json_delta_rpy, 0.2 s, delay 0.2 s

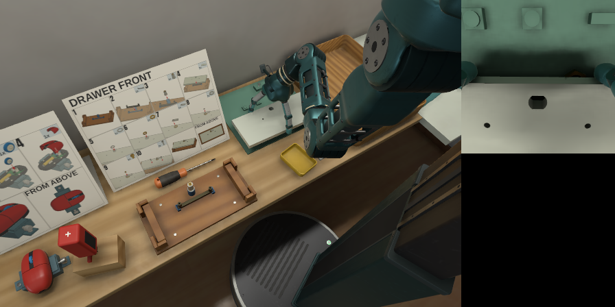R 342 -257 43, 0 0 -100, -83 -55 0, 142, tips 0 -74 154, 60 35 156, -81 47 147. Base. Camera 103 384 831, 28 -45 -85, -82 -57 3

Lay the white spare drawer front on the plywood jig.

{"arm": {"position": {"x": 1.4, "y": 13.3, "z": 32.4}, "grip": 0.86, "index": {"index_x": 1.0, "index_y": 0.0, "index_z": 0.0}, "middle": {"middle_x": -1.2, "middle_y": 0.1, "middle_z": -1.0}}}
